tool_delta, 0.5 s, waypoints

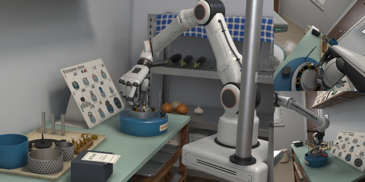R 6 495 1932, -5 100 -6, -53 -8 -84, 0, tips 25 53 154, 26 78 157, 9 64 89, -14 60 79, -31 60 72. Base. Camera 607, 0 21 98, 100 -2 0

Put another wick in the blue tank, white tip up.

R500500505500500500500t501504499i501496498m500500500r500500500l501500500 B500500500
